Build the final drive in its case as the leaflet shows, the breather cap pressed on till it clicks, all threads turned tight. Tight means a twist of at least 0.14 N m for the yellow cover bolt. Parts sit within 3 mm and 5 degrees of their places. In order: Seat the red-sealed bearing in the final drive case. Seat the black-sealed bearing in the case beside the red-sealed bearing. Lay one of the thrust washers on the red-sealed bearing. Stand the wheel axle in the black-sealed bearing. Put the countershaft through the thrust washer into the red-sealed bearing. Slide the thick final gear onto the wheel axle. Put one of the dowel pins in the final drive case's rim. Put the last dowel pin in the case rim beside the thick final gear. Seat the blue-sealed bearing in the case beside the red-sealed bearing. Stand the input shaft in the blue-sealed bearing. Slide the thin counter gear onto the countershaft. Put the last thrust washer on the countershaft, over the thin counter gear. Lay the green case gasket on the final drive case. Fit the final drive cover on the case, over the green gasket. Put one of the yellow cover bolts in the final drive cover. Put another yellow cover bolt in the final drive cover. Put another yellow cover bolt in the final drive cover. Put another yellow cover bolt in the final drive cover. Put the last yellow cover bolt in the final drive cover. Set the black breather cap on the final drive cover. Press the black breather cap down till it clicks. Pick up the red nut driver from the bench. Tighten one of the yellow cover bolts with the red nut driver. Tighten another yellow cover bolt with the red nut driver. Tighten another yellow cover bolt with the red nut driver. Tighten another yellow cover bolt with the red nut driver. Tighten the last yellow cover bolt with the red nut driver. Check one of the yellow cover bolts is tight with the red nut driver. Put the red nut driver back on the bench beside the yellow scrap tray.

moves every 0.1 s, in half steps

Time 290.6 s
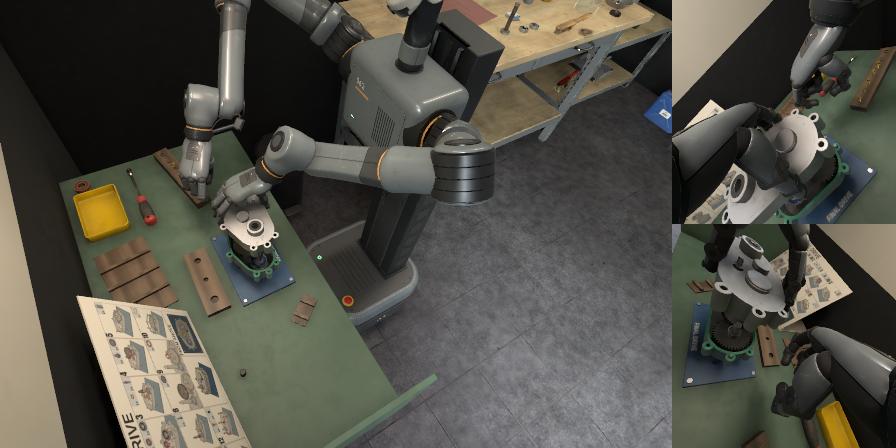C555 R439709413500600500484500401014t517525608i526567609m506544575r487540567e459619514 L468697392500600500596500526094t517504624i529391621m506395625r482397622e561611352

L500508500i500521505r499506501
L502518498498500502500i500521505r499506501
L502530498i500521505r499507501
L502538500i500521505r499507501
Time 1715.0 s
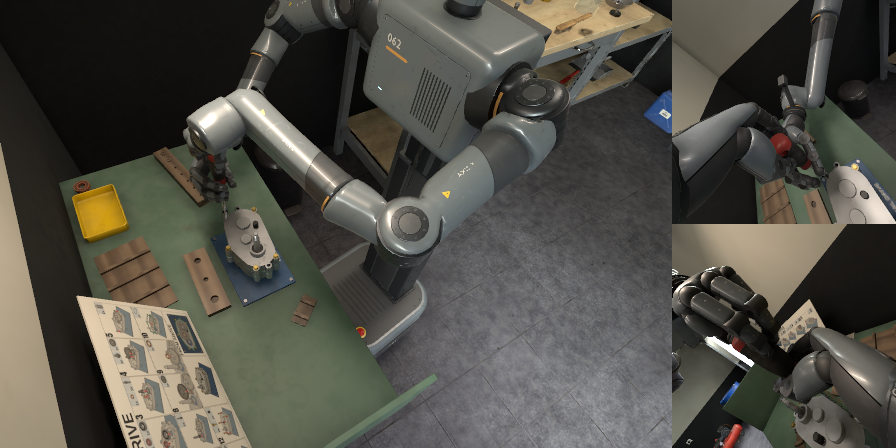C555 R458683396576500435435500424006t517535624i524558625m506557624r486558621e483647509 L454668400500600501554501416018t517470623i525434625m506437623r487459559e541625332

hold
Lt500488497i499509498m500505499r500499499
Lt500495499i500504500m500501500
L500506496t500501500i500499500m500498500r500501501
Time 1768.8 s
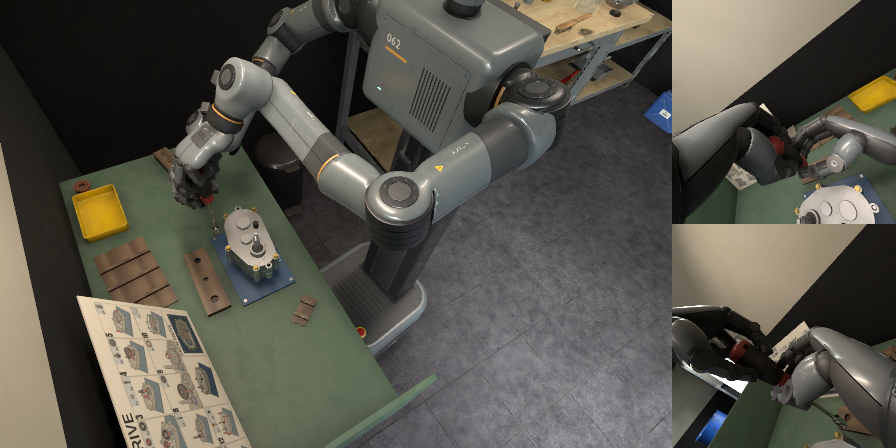C555 R449675383562500422422501438024t517525624i525565624m506566625r486559621e486652506 L451662383500600500578500563025t517474623i525433624m506431624r486457556e536615334

Rt500502500i500501501m500499500r500499500
Rt501511498i500496499m500495499r500501500
Rt502521494i499491496m500492498
Rt503527491i499486495m500491497
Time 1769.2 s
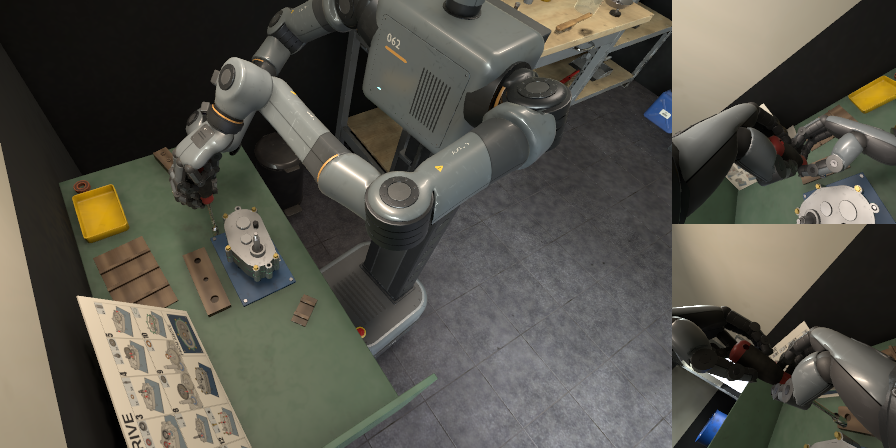C555 R449675383562500422422501438020t517528623i525564624m506565625r486559621e486652506 L451662383500600500578500563025t517474623i525433624m506431624r486457556e536615334

Rt503525491
Rm500490497
Rt503524492i499486495m500490496r500499500
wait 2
Lt500493499i500503500m500505499
Lt500499500i500500501m500501500
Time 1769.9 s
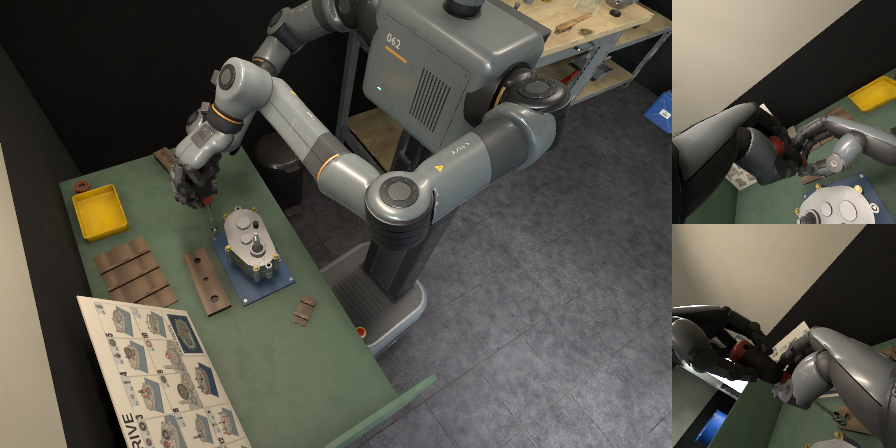C555 R449675383562500422422501438020t516528623i525564624m506565625r486558621e486652506 L451662383500600500578500563026t517474624i525433625m506431625r486457556e536615334

Lt500501500i500499500m500499500
Lt500501500i500498500m500498500
Lt500502499i500498499m500498499
Lt500502500i500497500m500497500
Lt500509500i501491500m500492500r500501504
Li501492500m500494500r500502506
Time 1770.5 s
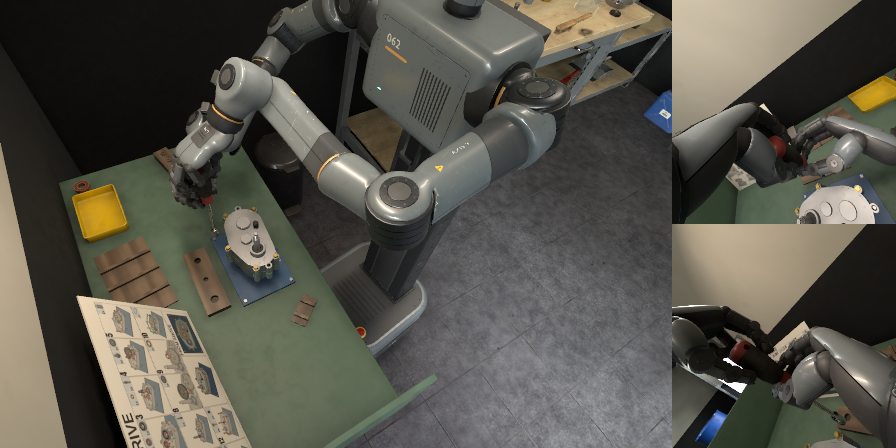C555 R449675384562500422422501438020t516528623i525564624m506565625r486558621e486652506 L451662383500600500578500563035t517478624i526428625m506426625r487458557e536615334

Lr500502508
hold
Lr500500504
hold
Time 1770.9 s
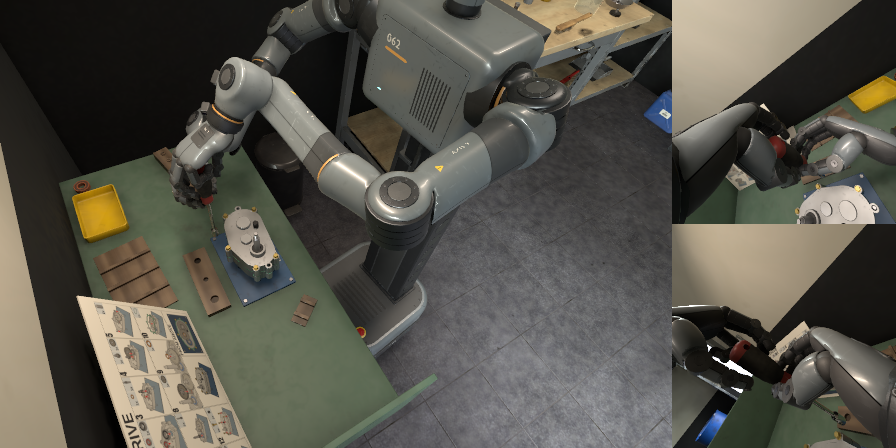C555 R449675383562500422422501438020t516528623i525564624m506565625r486558621e486652506 L451662383500600500578500563046t517485624i526422624m506422624r487460565e536615334

hold
Lr500500501
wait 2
L502494500t500502500i500498500m500498500
L502482500
L500468500
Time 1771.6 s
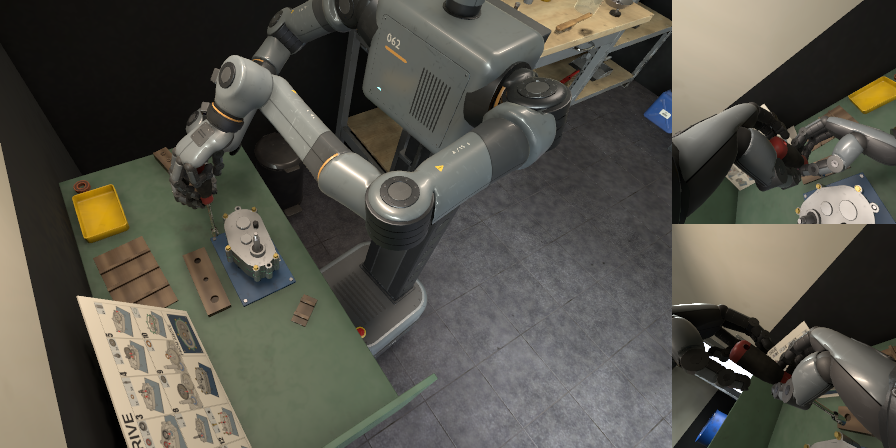C555 R449675383562500422422501438020t516528623i525564624m506565625r486558621e486652506 L451660383500600500578500563049t517486624i526421624m506421624r487460567e536615334

L500456500
L500448500
L502446500e496472500
L512454495t500505500i501494500m500494500e505476490
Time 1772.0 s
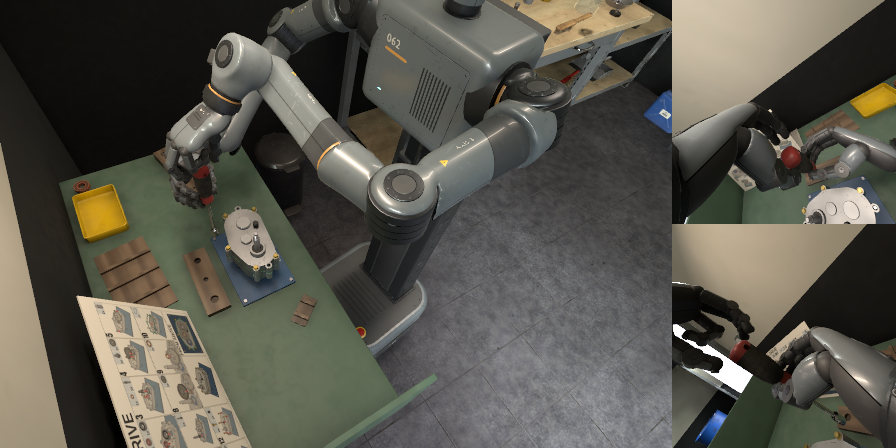C555 R449675384562500422422501438020t516528623i525564624m506565625r486558621e486652506 L451651383500600500578500563050t517487624i527420624m506420624r487460567e535610334

Re506506498 L531472482t500511500i501489500m500489500e518488475
R498500504502500502500 L551488468t500516500i501484500m500484500e535500459
R491500509504500502500 L567500457t500516500i501485500m500485500e550510448
R481498517506500504500 L576506454e560514444
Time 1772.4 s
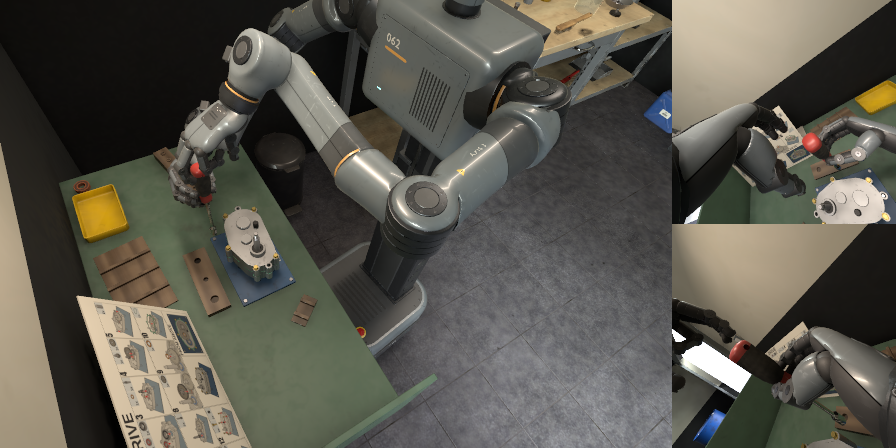C555 R448675385562502422422501438020t516528623i525564624m506565625r486558621e486652507 L461646377500600500578500563081t517502624i528404625m506405625r487460567e543609326

R470498524510500507500 L578508452e566508445
R463500533513502509500 L580510452
R455506539515502511500 L580510454
R455510539517500513500 L580508454
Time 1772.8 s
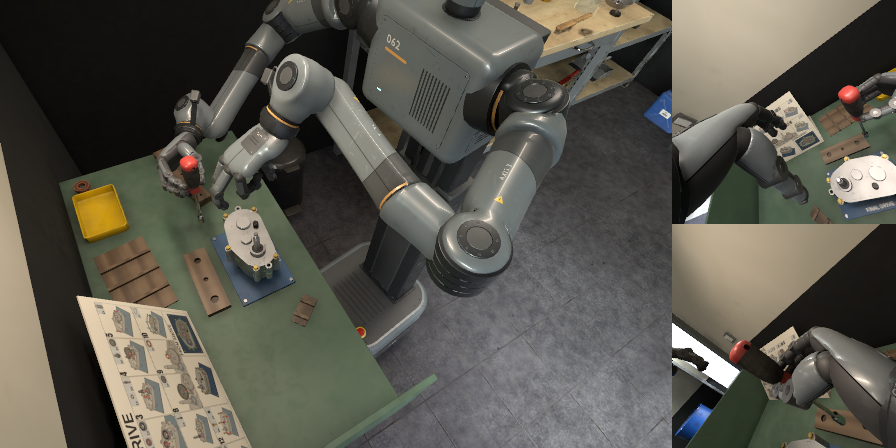C555 R440676391561513422421501439020t516528623i525564624m506565625r486558621e482645510 L478648367499600500578501563090t517507624i528400624m506400624r487460567e559612314

R459510535519500513500 L576510454
R462514531521502516500t504524492i499487496m500489496 L569508457
R460518531525502518500 L559508464
R458524531529502518500 L542506477500502498500e551526492
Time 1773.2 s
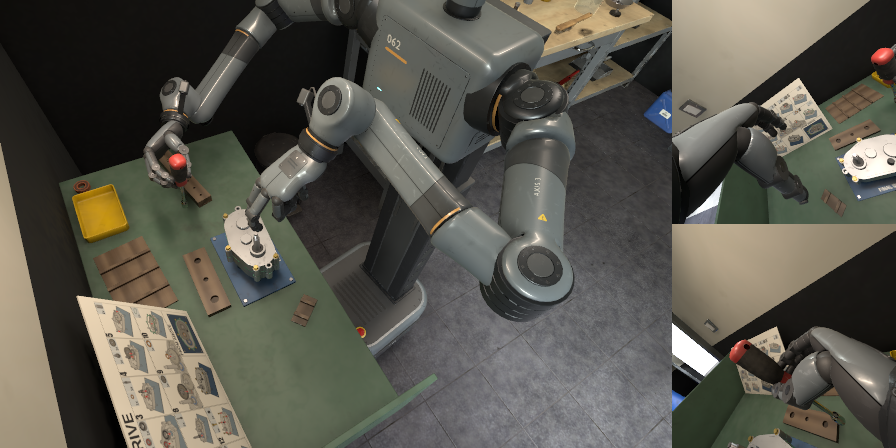C555 R431680399558533425421502439020t516528623i525564624m506565625r486558621e478637511 L494650358499600500578500563090t517507624i528400624m506400624r487460567e576613308

R453528533531502520500 L527504486e529590512
R453532535530502522500 L519502487500498498500e516604521
R453532533530502522500 Le507558515
R456532531530502522500
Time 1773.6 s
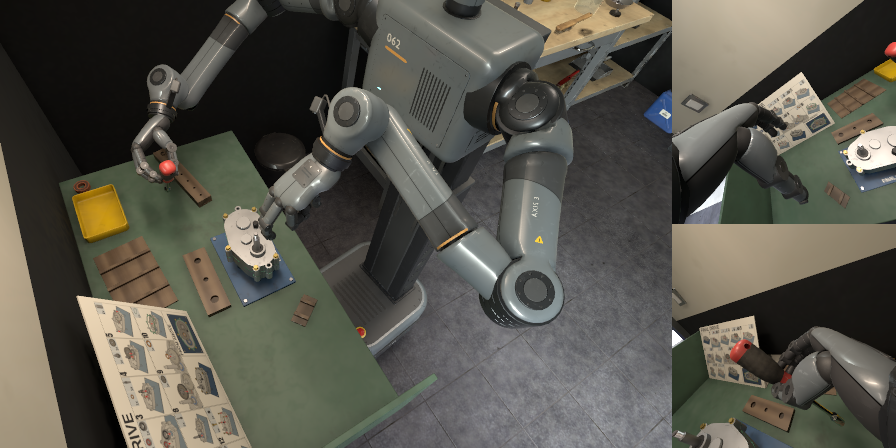C555 R420688406550557435419503441020t517528623i525564624m506565625r486558621e473629511 L498650355500600501578500563090t517507624i528400624m506400624r487460567e581628310

R455532533532502522500 L500502500
R455532533532502522500
R456532531532502522500
R458534529530504522500
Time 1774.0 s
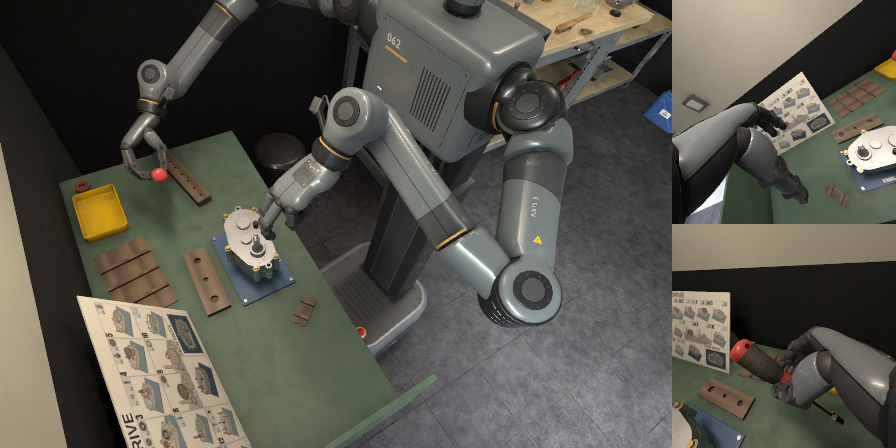C555 R410696414537579451418503443020t517528623i525564624m506565625r486558621e469622508 L498650355500600500578500563090t517507624i528400624m506400624r487460567e581629311

R458534529530504522500
R462534527531502520500
R468534524529502520500
R474534520525502518500
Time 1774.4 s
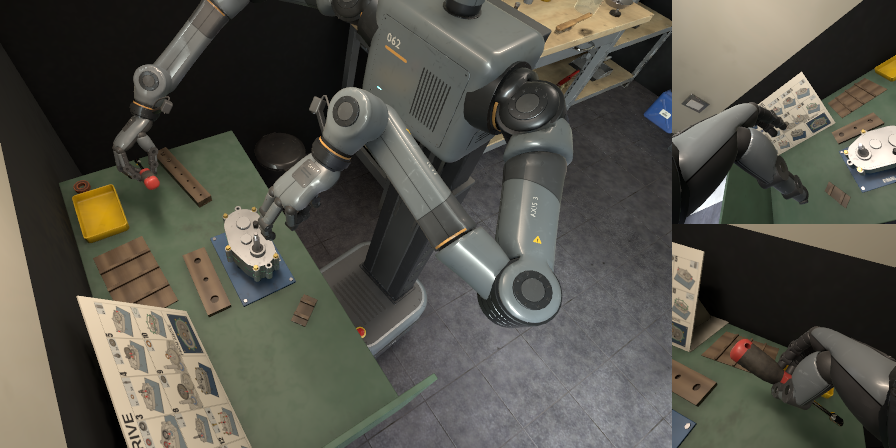C555 R401704420523592469417502445020t517528623i525564624m506565625r486558621e465618503 L498650355500600500578500563090t517507624i528400624m506400624r487460567e581629311

R477532516523502516500
R479534512519500513500
R479542514515500511500
R481548515513500509500
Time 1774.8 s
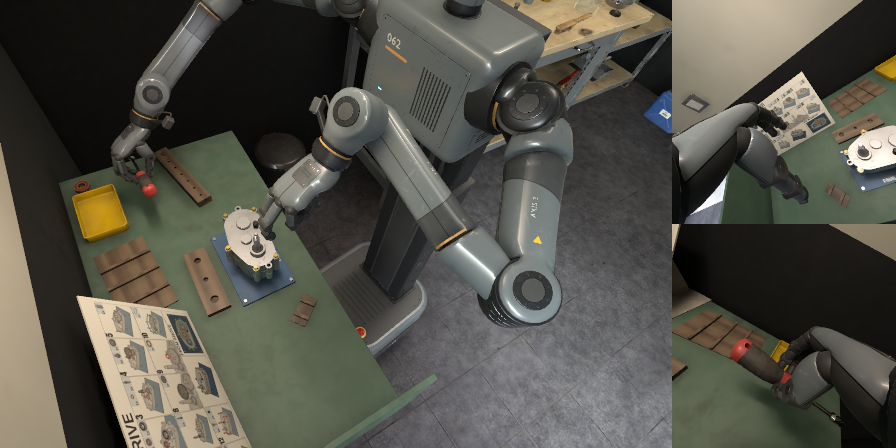C555 R396713424513598482416501446020t517528623i525564624m506565625r486558621e462618498 L498650355500600500578500563090t517507624i528400624m506400624r487460567e581628311

R483552515511500509500
R485552511511502509500
R487554509511502509500i499487496m500488495
R487550507511500509500
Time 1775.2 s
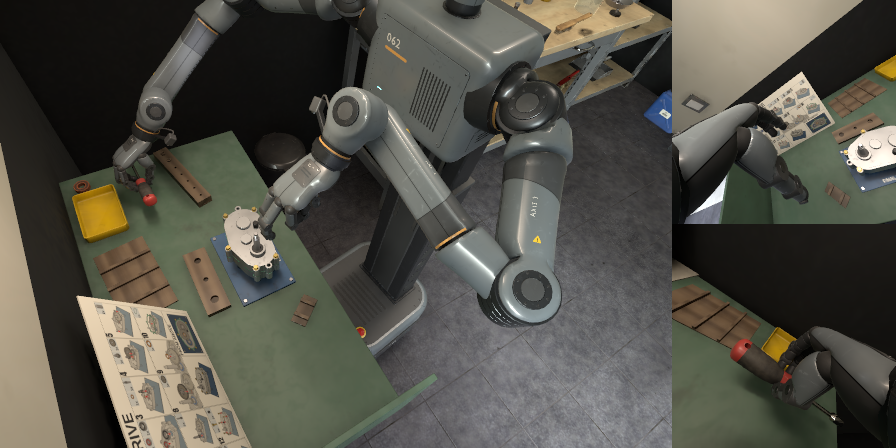C555 R392724426507599490416501446020t517528623i525564624m506565625r486558621e460624492 L498650355500600500578500563090t517507624i528400624m506400624r487460567e581628311

R491548507512500507500
R494538506508500507500
R496528506506502504500
R498518506
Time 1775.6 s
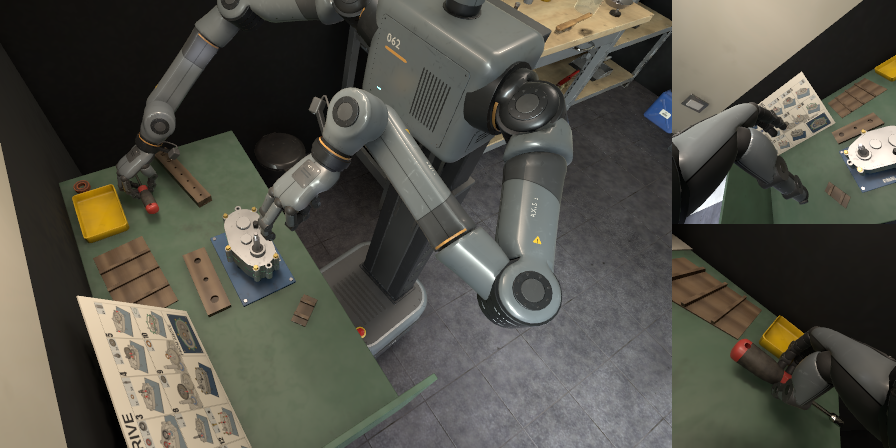C555 R390734428503600497415501447020t517528623i525564624m506565625r486558621e460629487 L498650355500600500578500563090t517507624i528400624m506400624r487460567e581629311

R498504500502500502500
hold
hold
hold
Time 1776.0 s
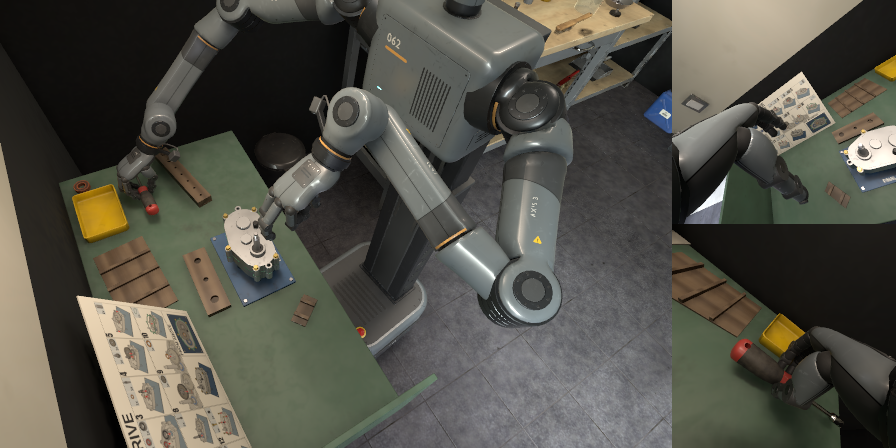C555 R390734428502600497415500447020t517528623i525564624m506565625r486558621e459629486 L498650355500600500578500563090t517507624i528400624m506400624r487460567e581629311

R500512500504500502500
R500526498506500504500
R502532496506500504500
R500530498508502505500e491502465
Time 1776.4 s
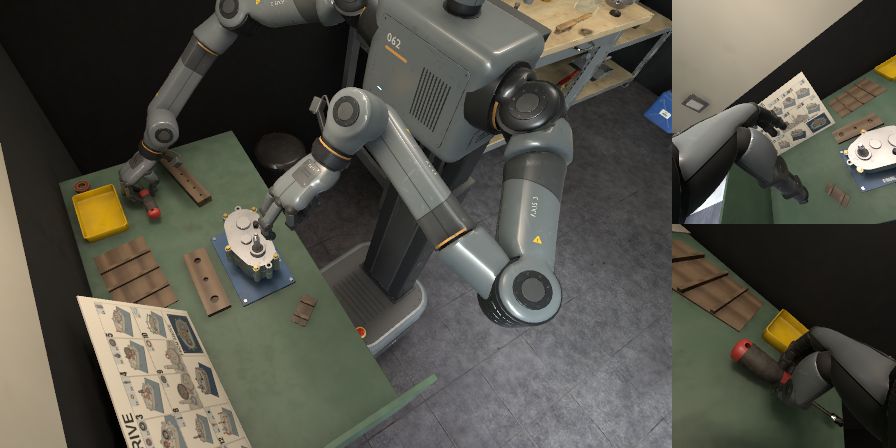C555 R390739428500600501415500447020t517528623i525564624m506565625r486558621e459631483 L498650355500600500578500563090t517507624i528400624m506400624r487460567e581629311

R500522498e492502471
R498514500e501508488
R502514502
R500512502
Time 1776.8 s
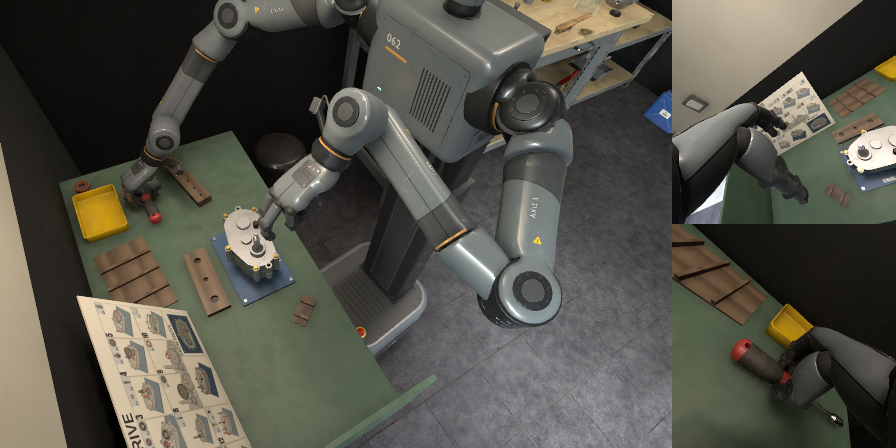C555 R390743428499600503415500447020t517528623i525564624m506565625r486558621e459633479 L498650355500600500578500563090t517507624i528400624m506400624r487460567e581628311

R500508500
hold
hold
hold
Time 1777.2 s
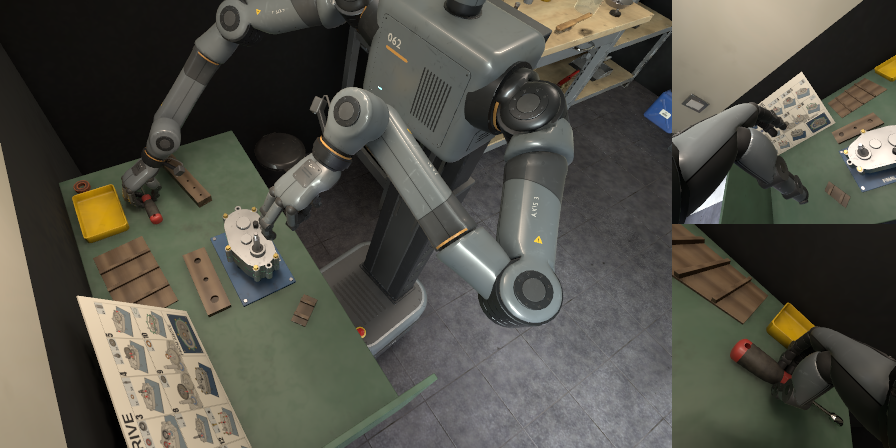C555 R390744428498600503415500447020t517528623i525564624m506565625r486558621e459634479 L498650355500600500578500563090t517507624i528400624m506400624r487460567e581629311

hold
R498506502t502519495i499491498m500491496
Rt501506499i500497499m500497499
Rt500499500i500501500m500501500r500501500
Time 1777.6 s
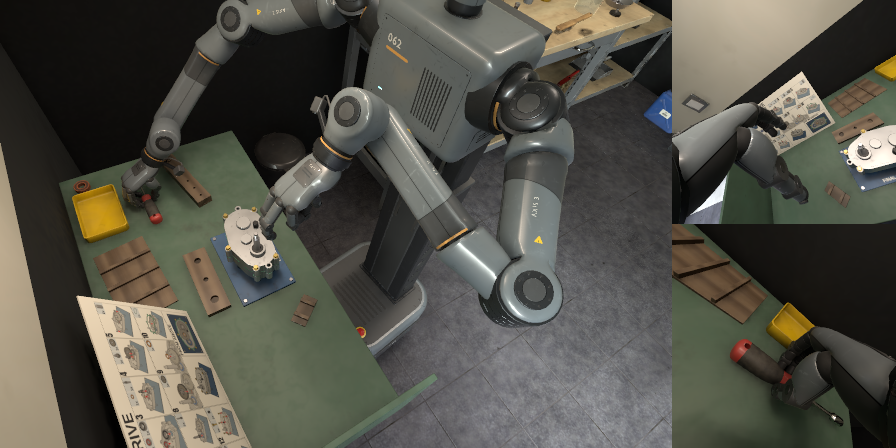C555 R390744428499600503415500447020t517527623i525564625m506565625r486558621e460635479 L498650355500600500578500563090t517507624i528400624m506400624r487460567e581629311

Ri500502500m500502500r500502500
Rt500499500i500502500m500502500r500503500
Rt500499500i500503500m500503500r500503500
R500500500t500495500i501505500m500506500r499507500
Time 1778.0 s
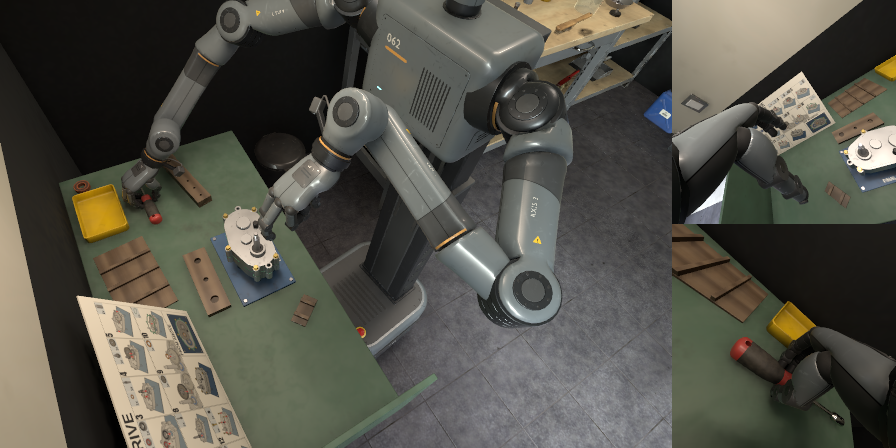C555 R390745428499600503415500447025t517525623i525567624m506567625r486561621e460635479 L498651355500600500578500563090t517507624i528400624m506400624r487460567e581629311

Rt500489500i501510500m500510500r499513500
Rt500491500
Rt500495500r499511500
hold
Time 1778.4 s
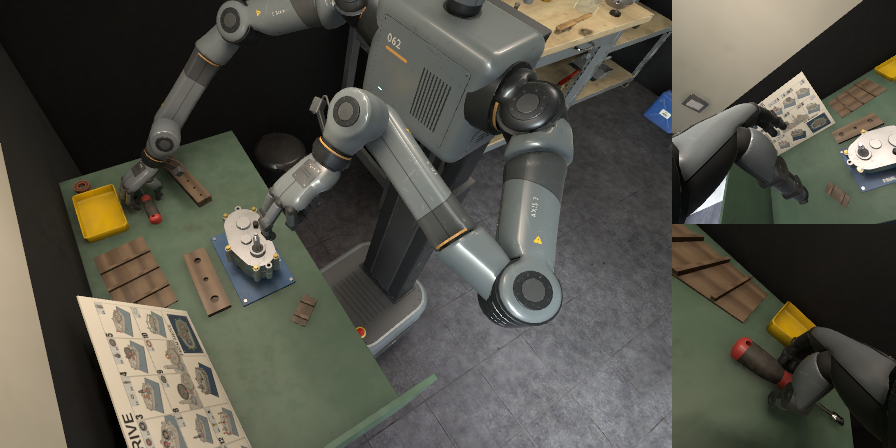C555 R390744428498600503415500447044t517516623i526576624m506577625r485574621e460635479 L498650355500600500578500563090t517507624i528400624m506400624r487460567e581629311

hold
Rr500501500
hold
R500498500
R500490498
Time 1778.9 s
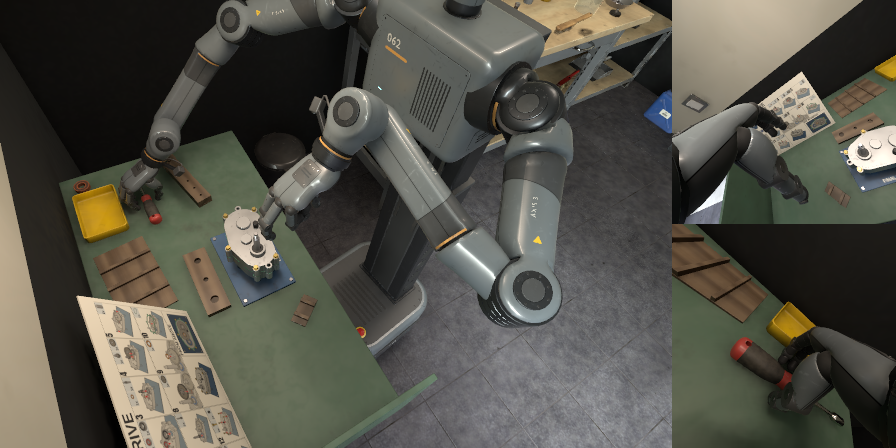C555 R390744428499600503415500447044t517516623i526577624m506577625r485577621e460635479 L498650355500600500578500563090t517507624i528400624m506400624r487460567e581629311

R500482498
R500478500
R500476502t500498500i500503500m500503500r500502500
R500474500t500492500i501509500m500508500r499508500
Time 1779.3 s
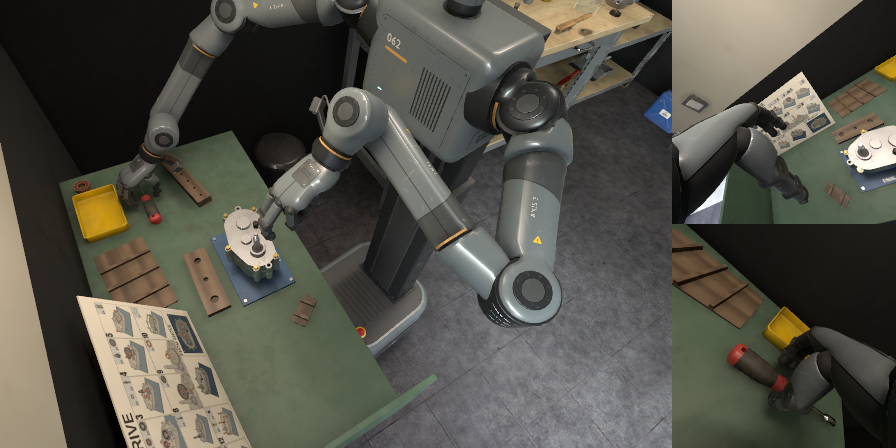C555 R389739428498600503415500447046t516516624i526578624m506579625r485578621e457629479 L498650355500600500578500563090t517507624i528400624m506400624r487460567e581629311

R502470502t500487500i501514500m500513500r499513500
R504462502t500483500i502517500m500516500r498517500
R504450502t500484500i501513500m500516499r499516500
R504438504i501509500e491432513
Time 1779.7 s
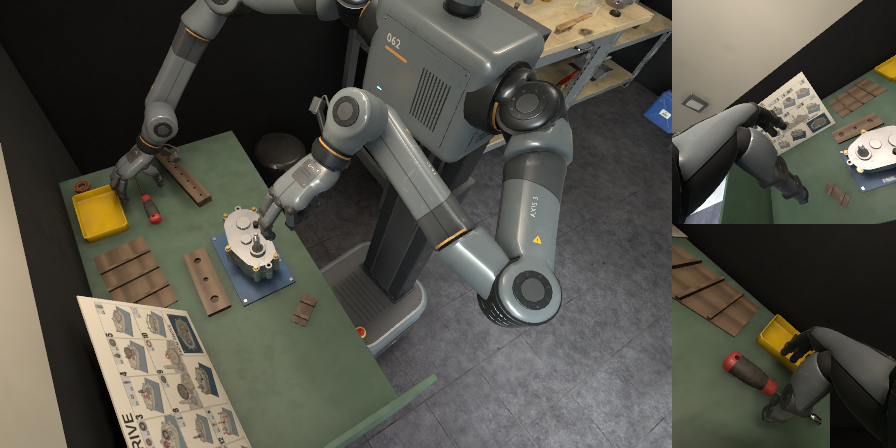C555 R390730428498600503415500447084t516497624i528596625m506597625r483598621e455618479 L498650355500600500578500563090t517507624i528400624m506400624r487460567e581629311

R506428506t500499500i500501500m500501500r500501500e495430520
R511426513t500497500i500504500m500503500r500503500e500422522 L502498500
R515422511t501492498i501506499m500508500r499507500e506424523
R523424516r499507500e514426531
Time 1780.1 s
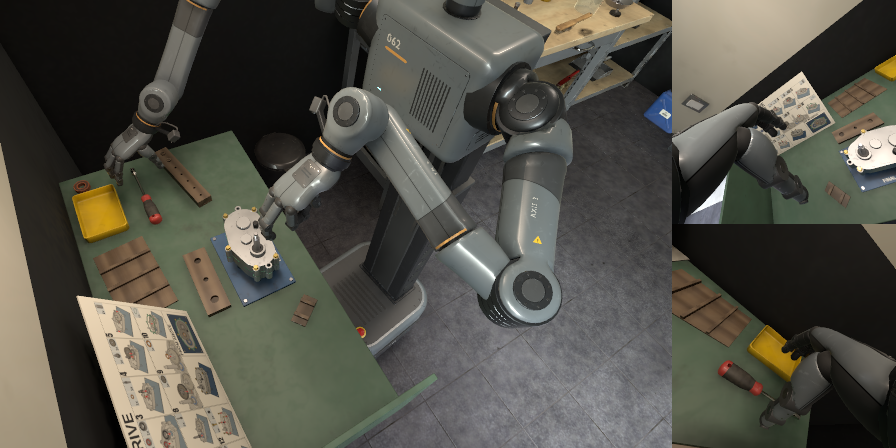C555 R393713430498600503415500447096t517491623i529603624m506604625r482604621e455601484 L498650355501600500578499563090t517507624i528400624m506400624r487460567e581629311

R529426520i500505499r500505500e521428538
R532426524e527432540
R534432525e533442545
R531442520e534462549
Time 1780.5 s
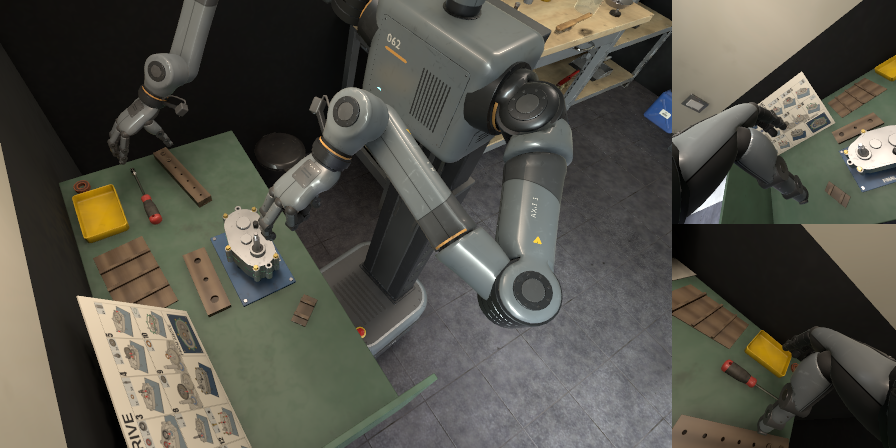C555 R399697435498600503415500447096t517487622i529606623m506607624r482607621e461587494 L498650355501600500578499563090t517507624i528400624m506400624r487460567e581629311

R527452518e534478549
R519466513e527488538
R513478509e520494528
R506488504
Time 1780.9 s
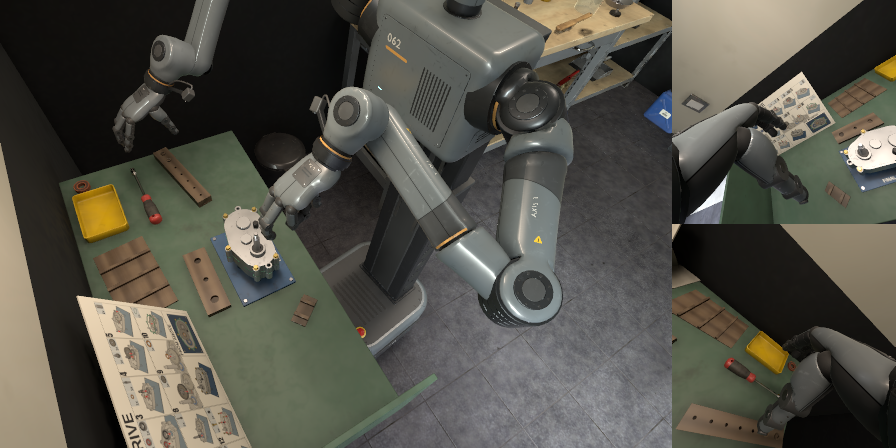C555 R403691438498600503415500447096t517487622i529606623m506607624r482607621e467584503 L498650355500600500578500563090t517507624i528400624m506400624r487460567e581628311

hold
hold
hold
hold
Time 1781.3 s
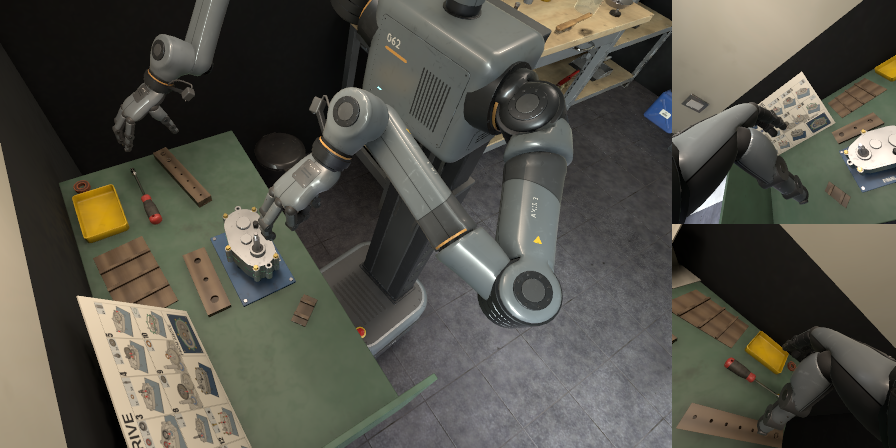C555 R403691438498600503415500447096t517487622i529606623m506607624r482607621e467584503 L498650355500600500578500563090t517507624i528400624m506400624r487460567e581628311

hold
hold
hold
hold
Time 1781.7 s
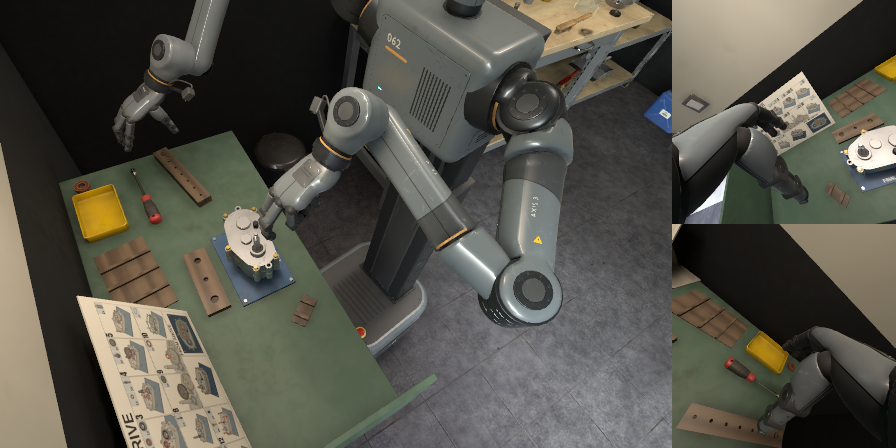C555 R403691438498600503415500447096t517487622i529606623m506607624r482607621e467584503 L498650355500600500578500563090t517507624i528400624m506400624r487460567e581628311

hold
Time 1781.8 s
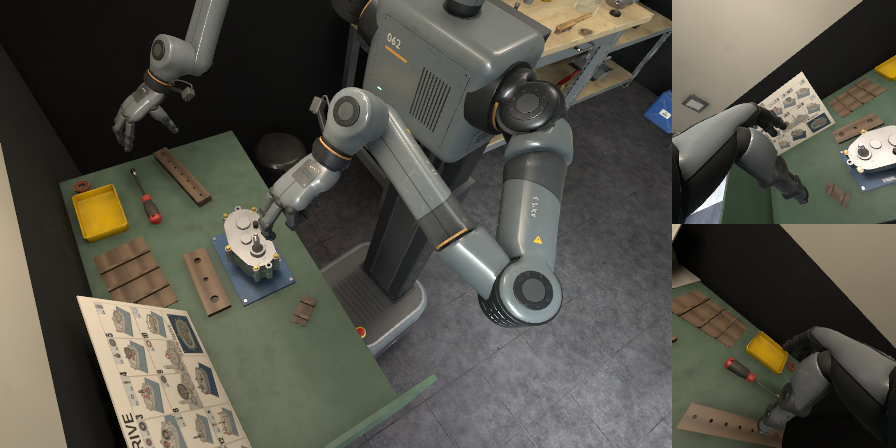C555 R403691438498600503415500447096t517487622i529606623m506607624r482607621e467584503 L498650355500600500578500563090t517507624i528400624m506400624r487460567e581628311

hold
hold
hold
hold
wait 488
done
